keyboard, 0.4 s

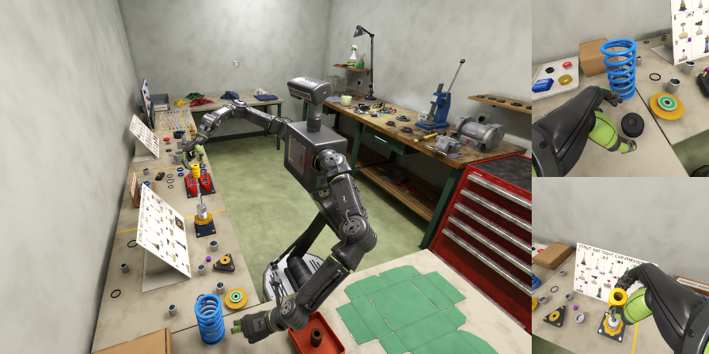R -325 558 1025, 17 87 -47, -94 1 -33, 31, tips 15 21 124, 23 67 125, 7 68 125, -10 43 56, -22 42 51. L -55 868 493, -16 87 47, 95 0 33, 80, tips 15 1 124, 24 -94 126, 7 -95 125, -10 -40 66, -22 -39 60. Base. Camera 929, 0 51 86, 100 0 0

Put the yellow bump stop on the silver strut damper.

R> a1 f23 w1 i2 j1 x15
